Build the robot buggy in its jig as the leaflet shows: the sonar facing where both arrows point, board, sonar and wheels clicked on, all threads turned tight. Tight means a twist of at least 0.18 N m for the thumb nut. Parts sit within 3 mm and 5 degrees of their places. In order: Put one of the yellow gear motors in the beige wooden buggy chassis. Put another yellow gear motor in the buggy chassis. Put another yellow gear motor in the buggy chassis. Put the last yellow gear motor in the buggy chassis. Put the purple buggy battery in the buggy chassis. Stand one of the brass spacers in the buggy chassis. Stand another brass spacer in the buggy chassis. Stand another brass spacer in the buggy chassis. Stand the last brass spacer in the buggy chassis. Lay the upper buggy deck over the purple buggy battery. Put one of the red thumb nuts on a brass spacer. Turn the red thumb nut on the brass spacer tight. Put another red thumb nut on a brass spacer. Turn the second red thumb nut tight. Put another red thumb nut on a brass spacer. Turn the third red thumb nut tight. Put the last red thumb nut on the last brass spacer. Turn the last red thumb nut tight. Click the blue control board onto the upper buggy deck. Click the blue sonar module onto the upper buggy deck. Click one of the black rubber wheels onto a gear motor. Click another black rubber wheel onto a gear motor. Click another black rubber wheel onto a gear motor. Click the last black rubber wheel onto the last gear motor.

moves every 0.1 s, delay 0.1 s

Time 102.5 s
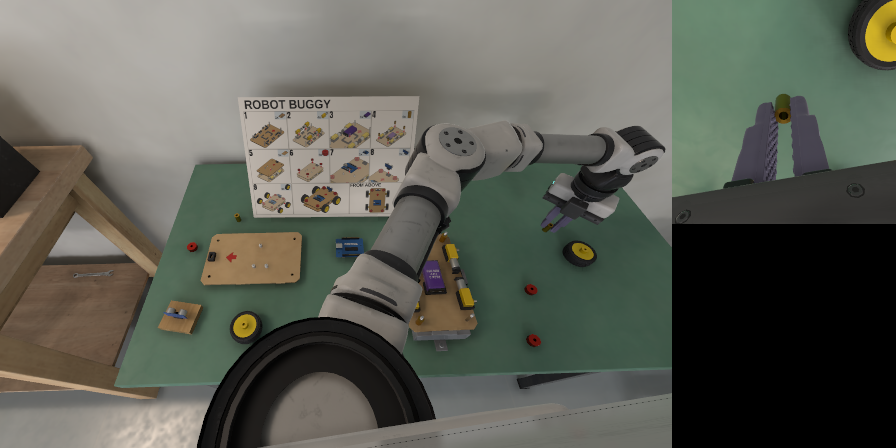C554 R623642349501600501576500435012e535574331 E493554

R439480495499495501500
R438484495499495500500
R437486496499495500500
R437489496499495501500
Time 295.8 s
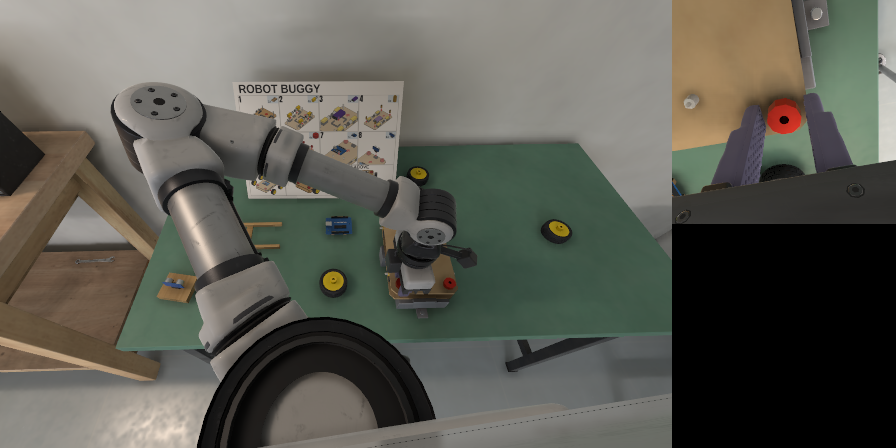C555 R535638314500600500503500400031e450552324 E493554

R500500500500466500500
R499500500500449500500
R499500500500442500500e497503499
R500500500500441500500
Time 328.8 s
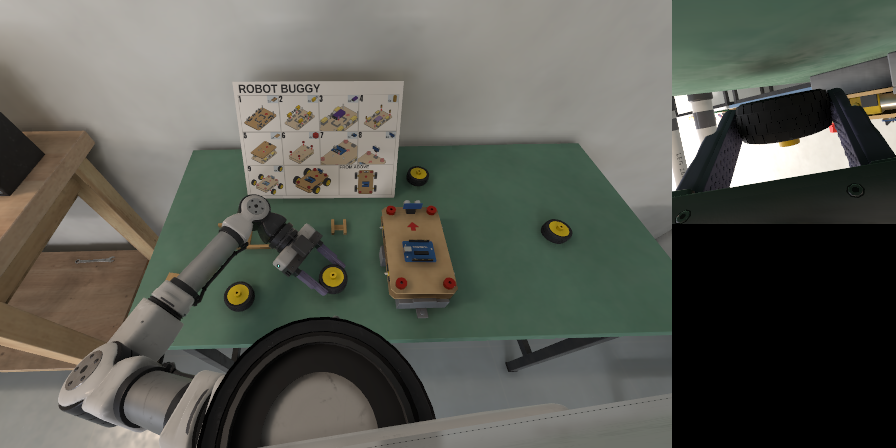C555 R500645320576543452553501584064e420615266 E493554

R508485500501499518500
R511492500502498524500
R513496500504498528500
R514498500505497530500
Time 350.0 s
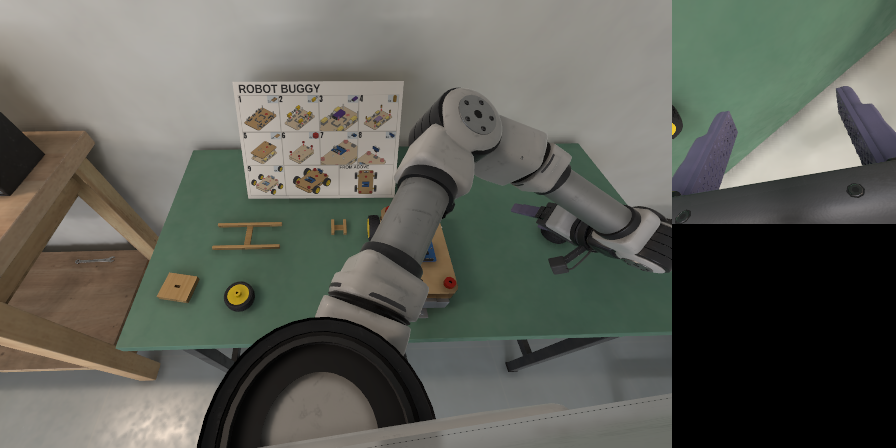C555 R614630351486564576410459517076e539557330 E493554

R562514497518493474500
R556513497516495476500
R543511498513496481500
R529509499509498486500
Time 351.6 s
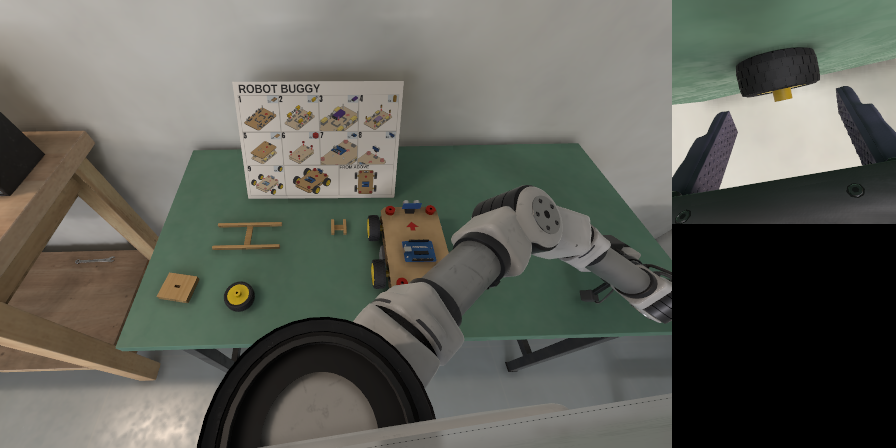C555 R644647353499542591400500499076e565581312 E493554

R500515513
R500510510
R500507507
hold
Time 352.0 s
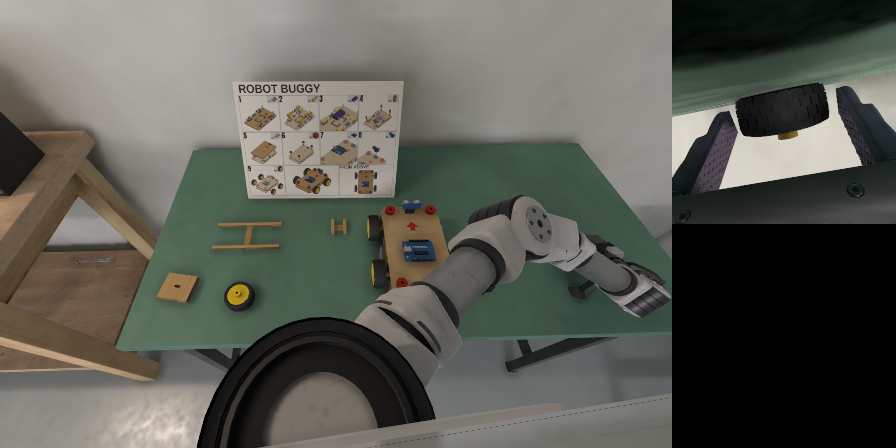C555 R644653357500542591400500499076e564586311 E493554

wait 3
R500500500500500500460
R500500500500500500460
R500500500500500500460
hold
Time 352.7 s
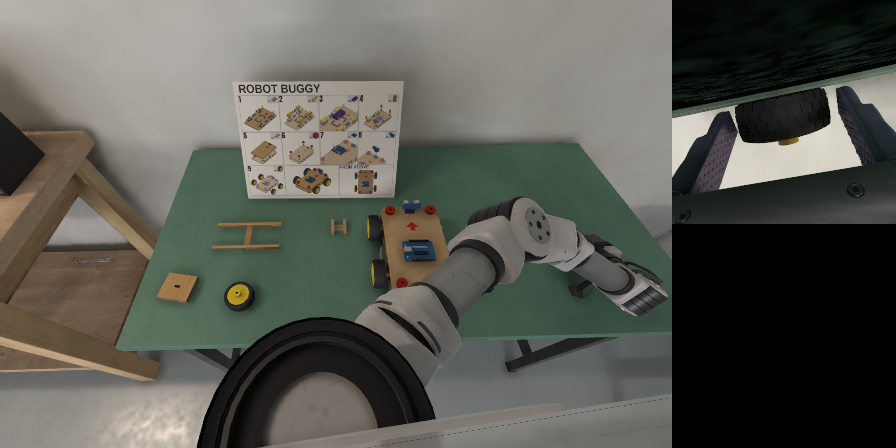C555 R644653358500542591400500499076e564586311 E493554

R500500500499500500460
R500500500500500500490
R500499500500500500490
R500495500500500500490
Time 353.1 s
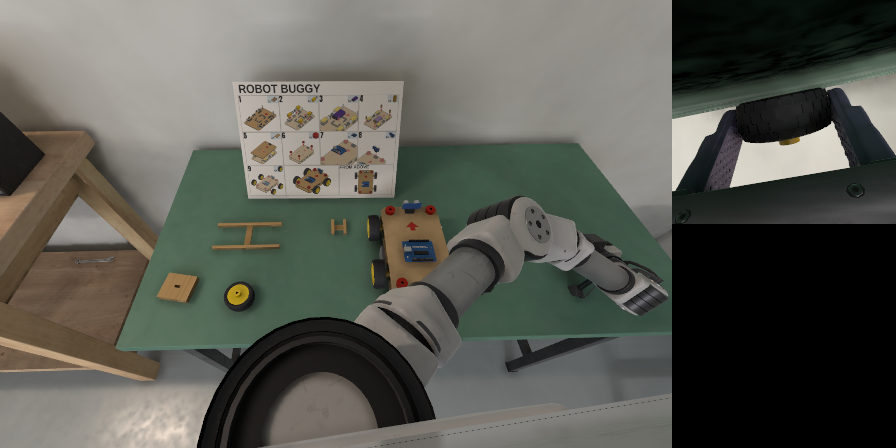C555 R644653358500542591400501499064e564586311 E493554

R500489500
R499479500499500499500
R496472500498499497500
R488471501495498491500
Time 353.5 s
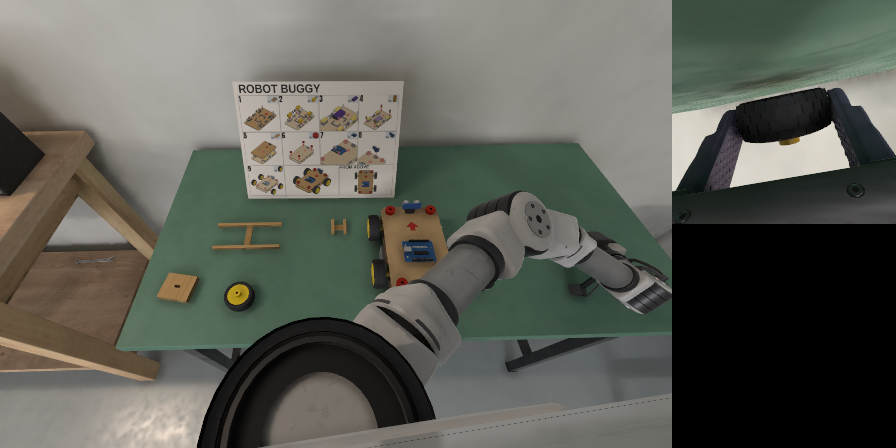C555 R644649357500543590400501500064e563583312 E493554

R478477500491496484500
R467483500485494477500
R460486499480491472500e438484542
R456488499477488469500e428491540
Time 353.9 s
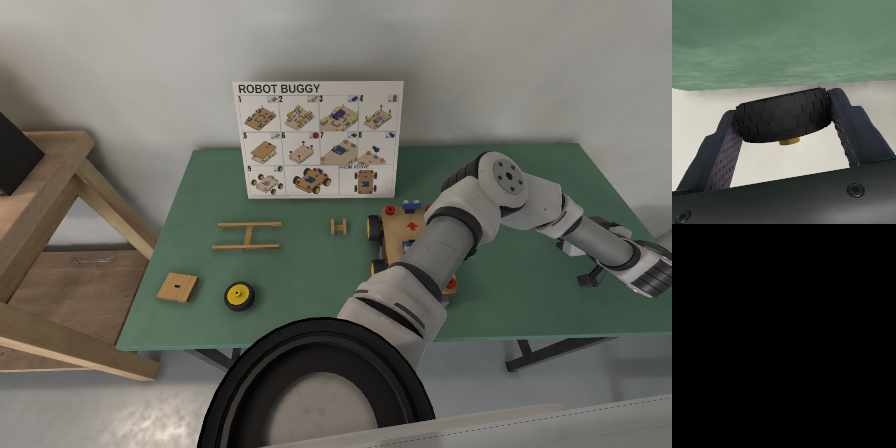C555 R636639357506552585402520494064e551575324 E493554

R454491498475486469500e425500534
R454495497474485471500
R454497497473483473500
R454499497471481475500
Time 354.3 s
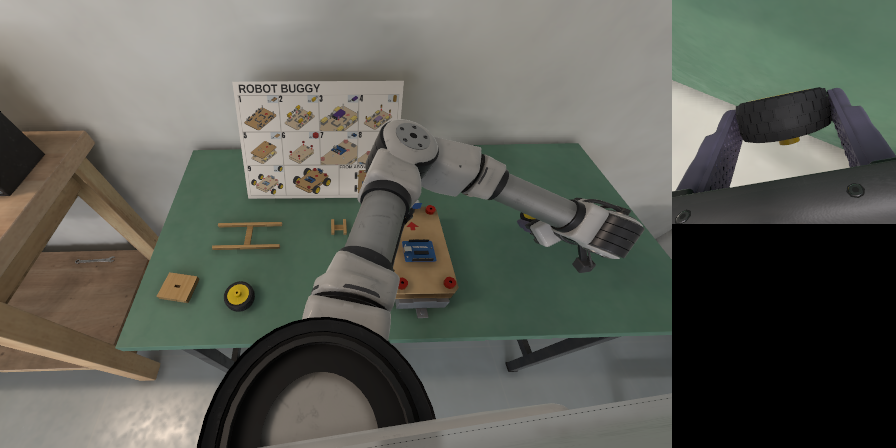C555 R618635357519572567421552466064e522574338 E493554

R454502497470480477500
R454505497469479479500
R454507496469479481500
R453510496468478484500e439535484
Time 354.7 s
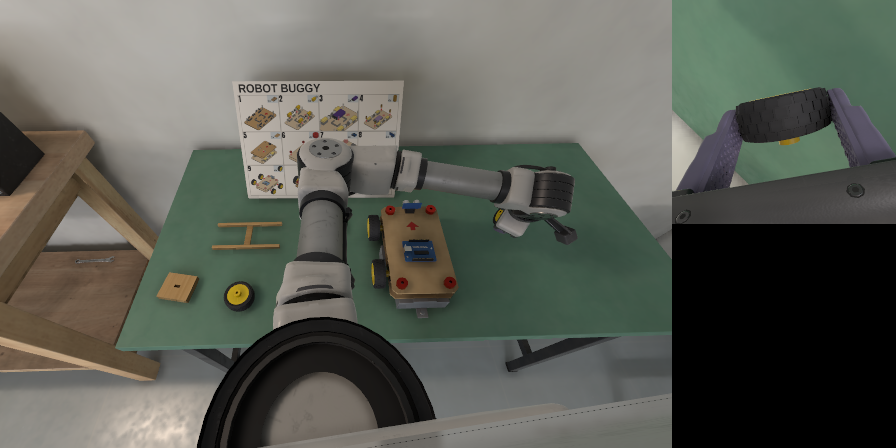C555 R600634355530586542453551428064e493585340 E493554

R454512496467478487500
R458513496469479490500
R464513497473482493500
R474510498480487496500
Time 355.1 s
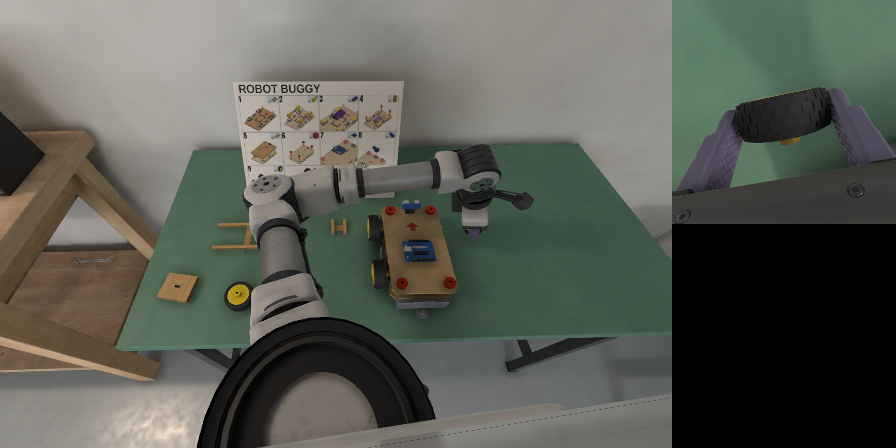C555 R582639354539591513486520403064e471599333 E493554

R483507499487492498500
R492504499494496499500
hold
R500500499
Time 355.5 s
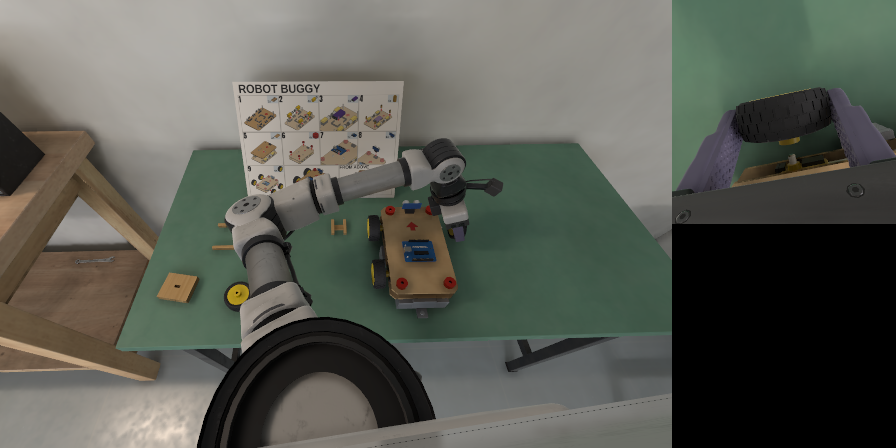C555 R574642353542591500500500400064e464605328 E493554

hold
hold
R499502501
R497504502500499500500
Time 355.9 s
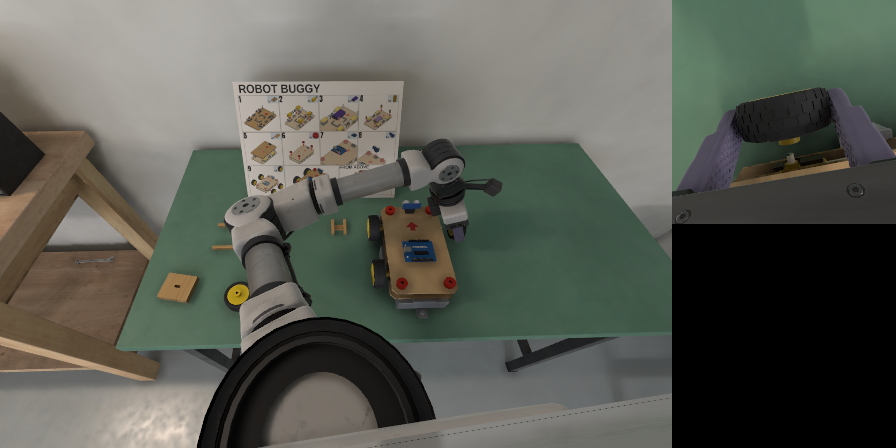C555 R574642353542591500500500400064e464605328 E493554

R495505502
R493505502500498500500
R493504502
R493502501
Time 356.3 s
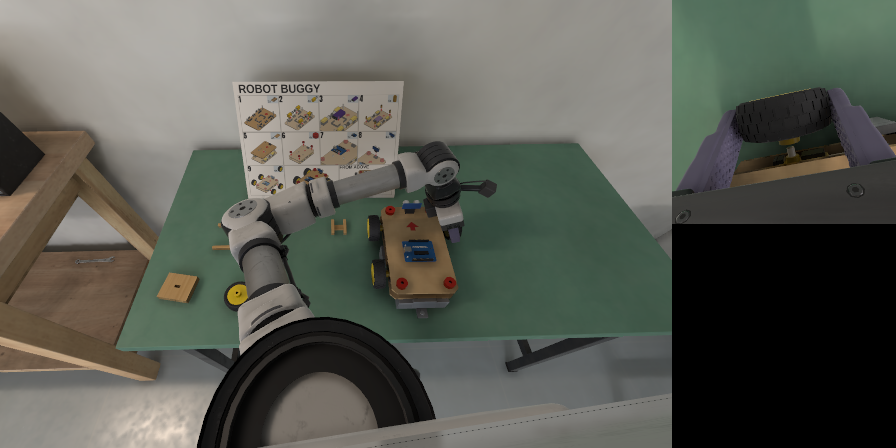C555 R572644354542591501502500400064e463606327 E493554

R495501500
R496500500
R497500500500500501500
hold
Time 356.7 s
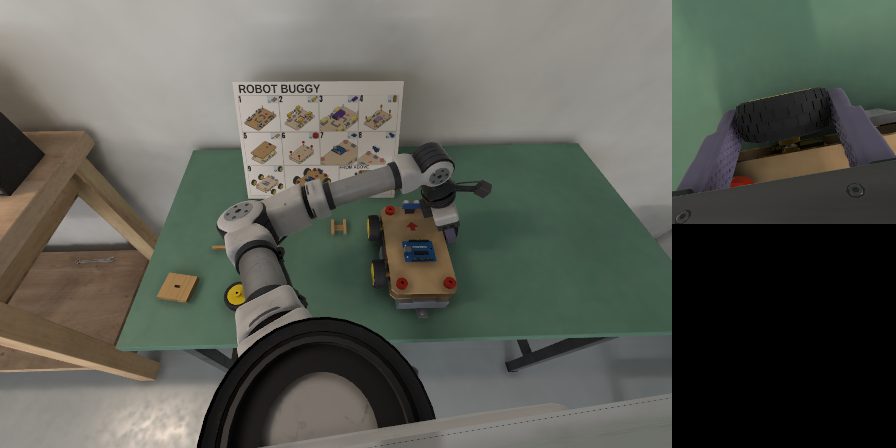C555 R570644354542591501502500400064e461606326 E493554

hold
R498500500
R495500500
R491500500
R487500499
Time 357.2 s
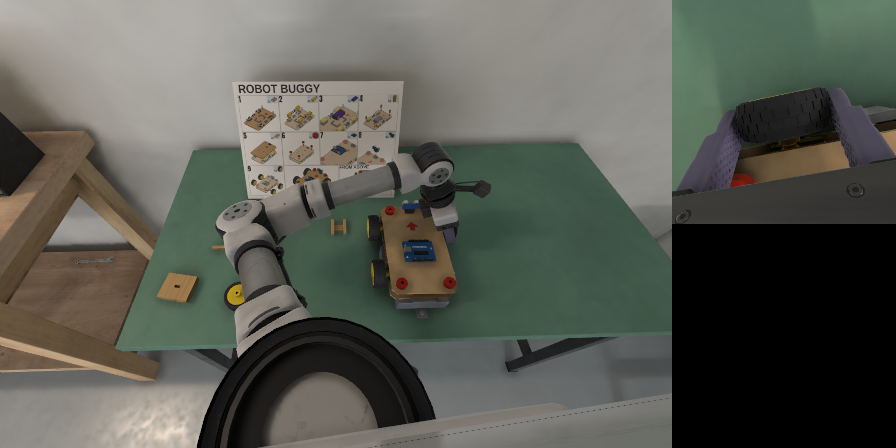C555 R570644354542591501502500400064e460606326 E493554

R486501499
R485501499
R485502499
R486502499
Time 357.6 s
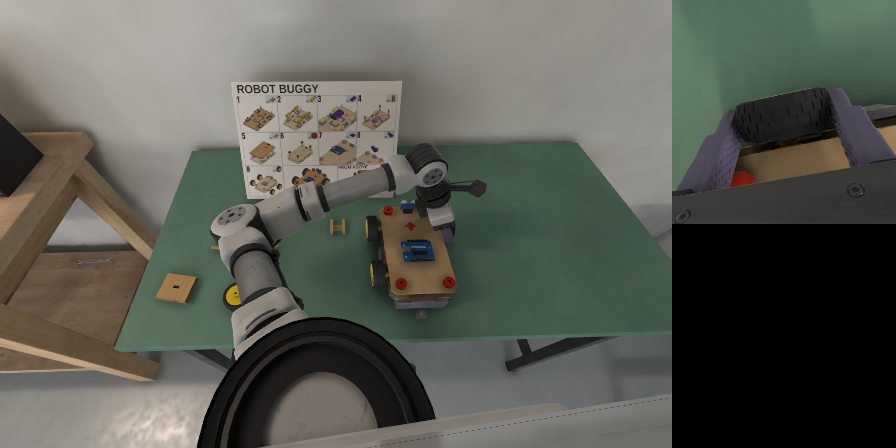C555 R566644354544590502503501400064e456607323 E493554

R488502499
R491502499
R496501499
R501501499
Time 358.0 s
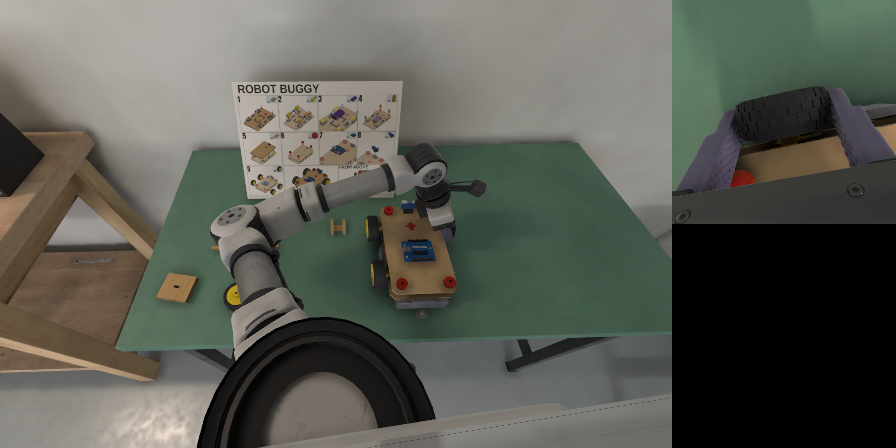C555 R566644354545589502503501400064e457607323 E493554

R503501499
R504500499
R504500500
hold
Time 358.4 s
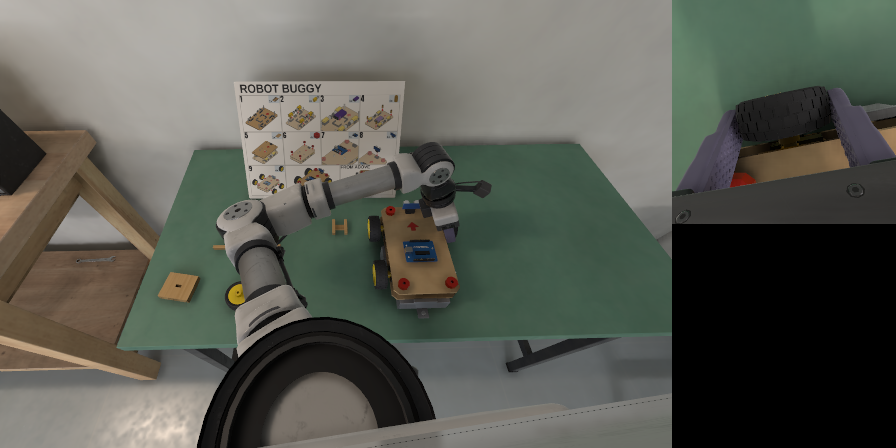C555 R570644354542591501502500400064e461606326 E493554

hold
hold
R502500500500500499512
hold
hold
